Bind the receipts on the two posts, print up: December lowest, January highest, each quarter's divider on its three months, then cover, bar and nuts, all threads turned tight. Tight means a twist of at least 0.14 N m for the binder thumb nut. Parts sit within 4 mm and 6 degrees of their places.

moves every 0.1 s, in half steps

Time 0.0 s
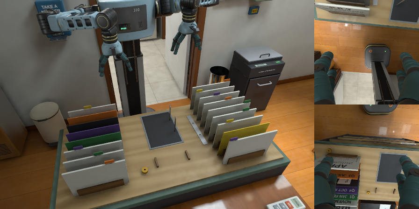C540 R450618454500600500594500534111t519434631i519566631m481566631r481434631e379575482 L533611490500600500406500466112t519566631i519434631m481434631r481566631e569568556

R500498503 L500498503
R500494503 L500494503
R500480503e502482499 L500480503e498482497
R498462501e502464499 L500462503e498464497
R498444501e503448500 L498444501e498448497
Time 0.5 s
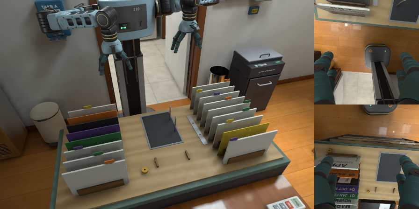C540 R450617454500600500594500534111t519434631i519566631m481566631r481434631e379572483 L533609490500600500406500466112t519566631i519434631m481434631r481566631e569566556

R498436504e504444499 L498436504e498444497
R498440504e504446499 L498438504e498446497
R500444503e503448498 L500444503e498448497
R498450501e503450498 L498450501e499450496
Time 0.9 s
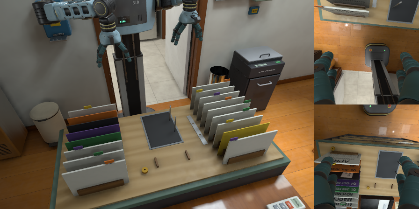C540 R450606454500600500594500534111t519434631i519566631m481566631r481434631e380563483 L533598490500600500406500466112t519566631i519434631m481434631r481566631e569557556

R498460501e502454499 L498460501e500452497
hold
hold
hold
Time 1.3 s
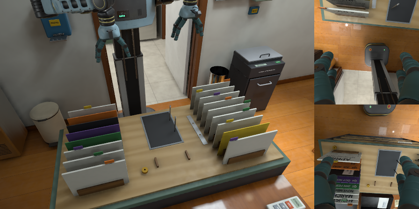C540 R449601454500600500594500534111t519434631i519566631m481566631r481434631e379557482 L533593490500600500406500466112t519566631i519434631m481434631r481566631e569551556

hold
B500500501
L500498503 B501498505
B503496514
R500498503 B505492524
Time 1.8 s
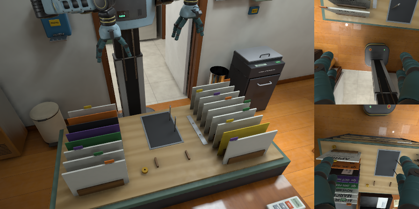C540 R451601454500600500594500535111t519434631i519566631m481566631r481434631e380557481 L534593491500600500406500465112t519566631i519434631m481434631r481566631e569551558

B507489534
B509486543
B511485551
B513482559
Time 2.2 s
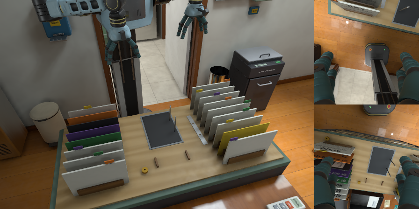C540 R463601449500600500589500546111t519434631i519566631m481566631r481434631e389557468 L541593496500600500411500454112t519566631i519434631m481434631r481566631e568551567

B514480566
B515478572
B517477576
B518476580
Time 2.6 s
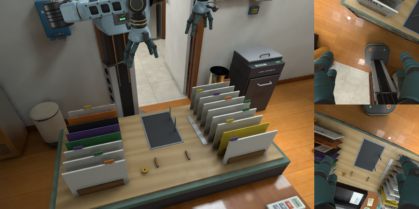C540 R481601446500600500579500561111t519434631i519566631m481566631r481434631e408557449 L550593505500600500421500439112t519566631i519434631m481434631r481566631e563551582

B519475584
B519474586
B519474586
B519475585
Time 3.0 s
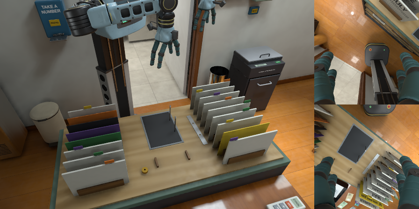C540 R509601447500600500560500580111t519434631i519566631m481566631r481434631e435557432 L560593523500600500440500420112t519566631i519434631m481434631r481566631e553551598

B518475583
B517476580
B516477576
B516479571
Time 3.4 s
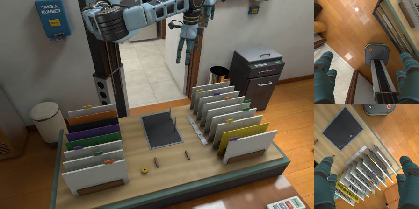C540 R532601454500600500540500592111t519434631i519566631m481566631r481434631e464557422 L564593539500600500460500408112t519566631i519434631m481434631r481566631e540551611

B514480564
B512482557
B510484550
B509487542
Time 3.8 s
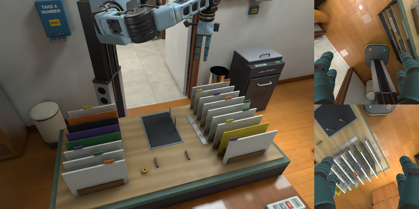C540 R548601462499600500524500597111t519434631i519566631m481566631r481434631e486557419 L565593552500600500476500403112t519566631i519434631m481434631r481566631e529551618

B507490532
B505493522
B503496512
hold
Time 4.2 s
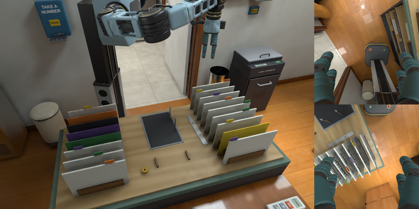C540 R554601466500600500517500599111t519434631i519566631m481566631r481434631e495557419 L565593557500600500483500401112t519566631i519434631m481434631r481566631e524551621

hold
hold
R497500500
R499506496505498496500
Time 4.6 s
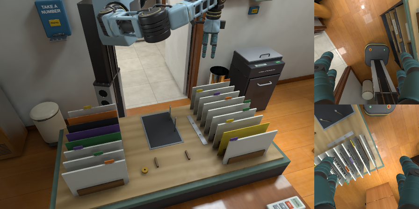C540 R554601466500600500517500599111t519434631i519566631m481566631r481434631e495557419 L564593557500600500483500401112t519566631i519434631m481434631r481566631e524551621

R502516486515494489500
R503528473525488480500
R503536456532484469500e428558438
R500538438534482458500e403568430
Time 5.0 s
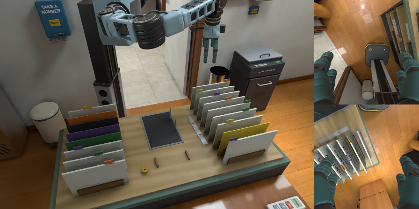C540 R556604463508599512511488599111t519434631i519566631m481566631r481434631e489562413 L565593557500600500483500401112t519566631i519434631m481434631r481566631e524551621

R494534420530482446500e374564428
R488524405520482436500e350550436 Le502500496
R477510396507482431500e334532452
R466494394492484431500
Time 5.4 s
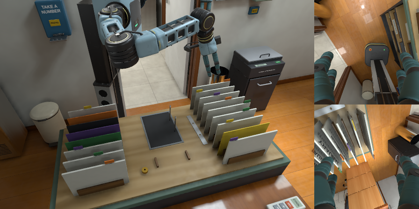C540 R555609449538588528493473596111t519434631i519566631m481566631r481434631e466571402 L565593557500600500483500401112t519566631i519434631m481434631r481566631e524551621

R459482402479486436500
R456476418470486445500e364482499
R460474438468488456500e390472508 Le500496500
R468478459473490470500e424470511
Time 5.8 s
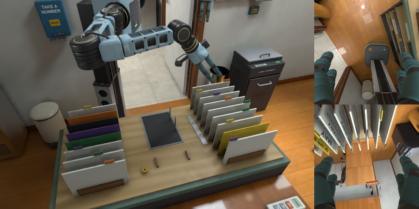C540 R550606434563574521479491597111t519434631i519566631m481566631r481434631e441569400 L564593557500600500483500401112t519566631i519434631m481434631r481566631e524551621

R478486476483494483500
R489492491491496491500
hold
hold
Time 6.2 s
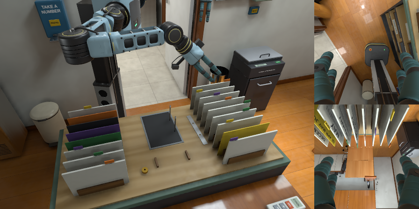C540 R547604431569571517475500597111t519434631i519566631m481566631r481434631e435566401 L565593557500600500483500401112t519566631i519434631m481434631r481566631e524550621

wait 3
R498498504
R498496504
hold
hold
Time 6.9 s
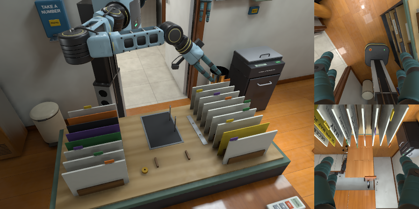C540 R547604431569571518475500597111t519434631i519566631m481566631r481434631e435566401 L565593557500600500483500401112t519566631i519434631m481434631r481566631e524550621

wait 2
L497500500500498500500
L497500490499490498500
L495500472496478498500
L492498451493462497500
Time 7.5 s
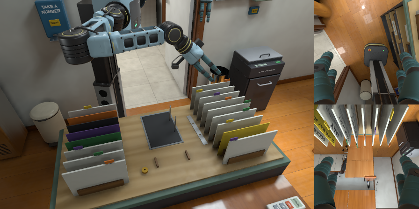C540 R547604431569571518475500597111t519434631i519566631m481566631r481434631e435566401 L565593556500600500486500401112t519566631i519434631m481434631r481566631e525550620

L490498431492446499500
L484500413489432498500
L478500398487420499500
L471502385484410502500e519478434
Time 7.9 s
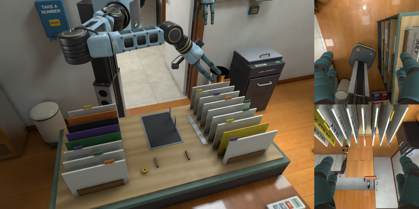C540 R547604431569571518475500597111t519434631i519566631m481566631r481434631e435566401 L563593544502600496517495402112t519566631i519434631m481434631r481566631e528548613

L464504378484402504500e516474427
L457506376481398508500e514474423
L449508374482396513500e511476423
L443510381482398516500
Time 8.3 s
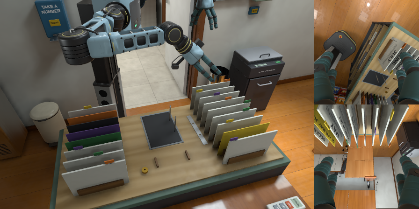C540 R547604431569571518475500597111t519434631i519566631m481566631r481434631e435567401 L557594520504599488572489432112t519566631i519434631m481434631r481566631e531544600

R498500504 L442512389483402517500
L443512401484408519500
L445512414486418518500
L451512429487432517500
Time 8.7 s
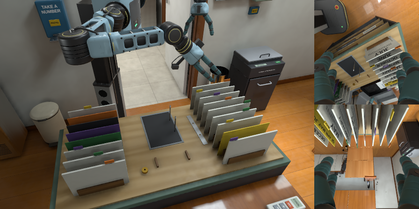C540 R547604431568571518475500597111t519434631i519566631m481566631r481434631e435566401 L548596502502598481598494480112t519566631i519434631m481434631r481566631e531541588

L459510446491446514500
L470506465493462510500
L482502481
L491500494
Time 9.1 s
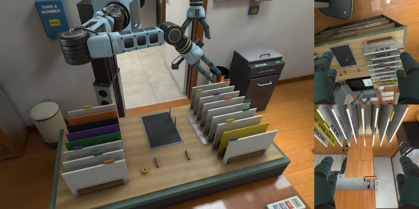C540 R547604431569571518475500597111t519434631i519566631m481566631r481434631e435566401 L543598494502597478600500505112t519566631i519434631m481434631r481566631e531540583

L496500501498498501500
hold
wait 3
L496498505
L497498507
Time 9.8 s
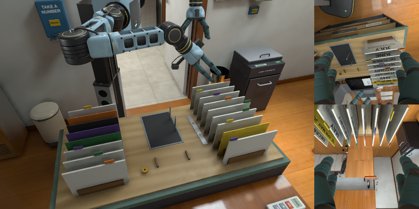C540 R547604431569571518475500597111t519434631i519566631m481566631r481434631e435566401 L542598494501597477600500506112t519566631i519434631m481434631r481566631e531540583

hold
hold
hold
hold
R501508487t500512500i500488500m500488500r500512500
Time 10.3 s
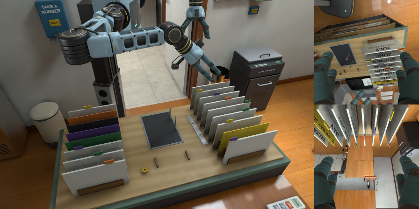C540 R547604431569571518475500597111t519434631i519566631m481566631r481434631e435566401 L542598495501597477600500506112t519566631i519434631m481434631r481566631e531540583

R502518472
R504526458500500503500t500511500i500489500m500489500r500511500
R506530454t500510499i500490499m500490499r500510499
R505530452500498503500t500511500i500489500m500489500r500510500
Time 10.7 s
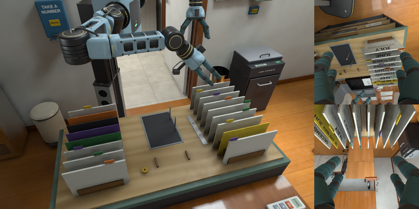C540 R548608425568571518475500597088t519448631i519553631m481553631r481447631e435566401 L542598495501597477600500506112t519566631i519434631m481434631r481566631e531540583

R506530454t500511500i500489500m500489500r500511500
R505530452t500512500i500489500m500489500r500511500
R505532452t500512500i500489500m500489500r500511500
R505532452500500500500t500512500i500489500m500489500r500511500
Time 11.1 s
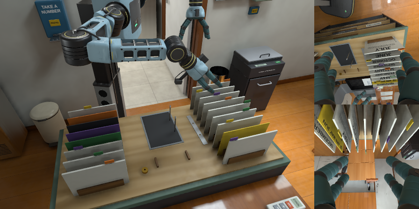C540 R549613417567572519474499597061t519462631i519540631m481540631r481459631e436567401 L542598495501597477600500506112t519566631i519434631m481434631r481566631e531540583

R505532452t500512500i500489500m500489500r500511500
R508532453t500512500i500488500m500488500r500512500
R508530453498500501500t500513500i500488500m500488500r500512500
R506532454t500506500i500487500m500487500r500513500
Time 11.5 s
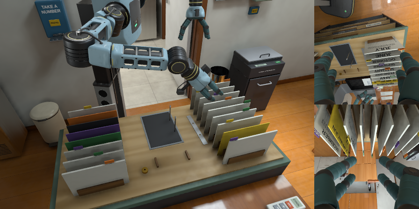C540 R551619408567572519474499596034t519477631i519528632m481528632r481472632e438568401 L542598494501597477600500506112t519566631i519434631m481434631r481566631e531540583

R506532454t500506500i500492500m500492500r500511500
R506532454500500500500i500494500m500494500r500506500
R506532454t500505499i500494498m500494498r500505498
R506534454t500511496i500483494m500483494r500515494
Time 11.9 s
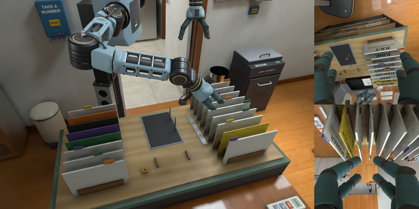C540 R552624400566572519473499596019t519483631i519519631m481519631r481482631e441570400 L542598495501597477600500506112t519566631i519434631m481434631r481566631e531540583

R507534455t500501500i500498500m500498500r500501500
R509534454t500498501
R509534454
R510534456r500497501
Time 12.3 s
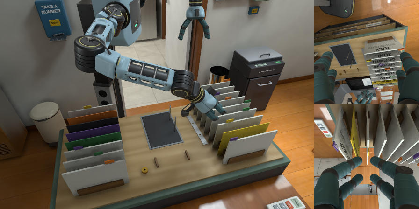C540 R554630392566572520473499596014t519485631i519515631m481515631r481484631e445572400 L542598495501597477600500506112t519566631i519434631m481434631r481566631e531540583

R508536457t500499500
R511536457
R511536457499502498500
R514538461
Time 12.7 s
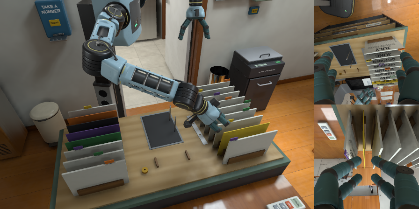C540 R556637385567572520473499596016t519484631i519516631m481516631r481484631e450576400 L542598495501597477600500506112t519566631i519434631m481434631r481566631e531540583

R514538461498502497500
R515538462
R516538464
R515536467
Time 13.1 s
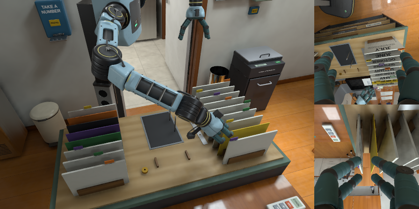C540 R559644378568571519474499596016t519484631i519516631m481516631r481484631e457580401 L542598494501597477600500506112t519566631i519434631m481434631r481566631e531540583

R515532472499502498500
R510522483
hold
hold
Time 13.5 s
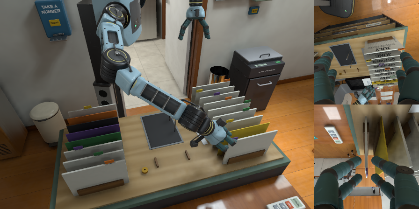C540 R561648374568571519474500597016t519484631i519516631m481516631r481484631e462584402 L542598494501597477600500506112t519566631i519434631m481434631r481566631e531540584

hold
hold
R508506504
R519518506
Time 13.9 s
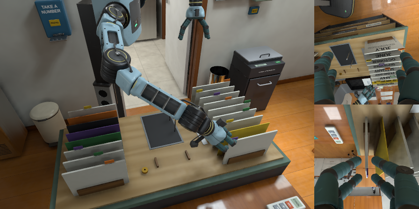C540 R562649374568571518474500597016t519484631i519516631m481516631r481484631e462584402 L542598495501597477600500506112t519566631i519434631m481434631r481566631e531540583

R529528509
R533532511
R530528511
R521522509497500500500
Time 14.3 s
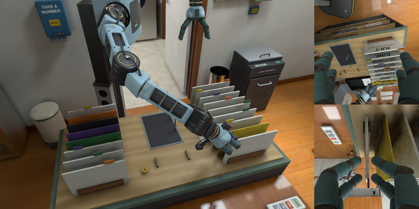C540 R568654375568571519474500597016t519484631i519516631m481516631r481484631e469588405 L542598494501597477600500506112t519566631i519434631m481434631r481566631e531540583

R512512506 L495498504
hold
hold
Rt500505500i500495500m500495500r500505500
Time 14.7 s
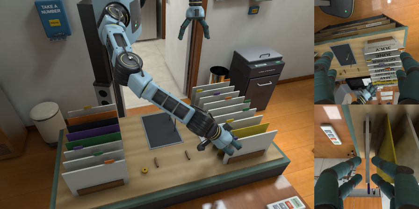C540 R569656375568571518474501597016t519484631i519516631m481516631r481484631e471590406 L542598495501597477600500506112t519566631i519434631m481434631r481566631e531540584

hold
Rt500505500i500495500m500495500r500505500
Rt500505500i500494500m500495500r500505500
Rt500505500i500495500m500495500r500505500
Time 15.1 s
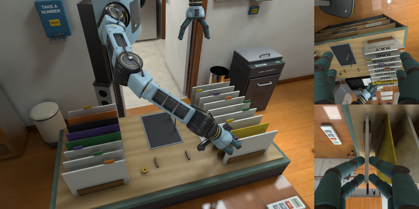C540 R569656375568571518474501597004t519490631i519510631m481511631r481489631e471590406 L542598495501597477600500506112t519566631i519434631m481434631r481566631e531540584

Rt500505500i500494500m500495500r500505500
Rt500501499i500497499m500498499r500502499
Rt500513493i500479489m500480489r500519490
Rt500524484i500464473m500464474r500535475
Rt500531478i500456461m500457462r500543463
R498494504r500542463
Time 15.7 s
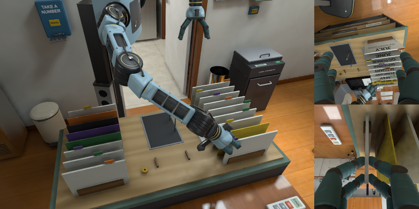C540 R569656375568571518474501597000t519493630i519508631m481508631r481492630e471590406 L542598494501597477600500506112t519566631i519434631m481434631r481566631e531540584

R498480504t500529480
R498462504i500458462r500541464
R500432503
R497406502
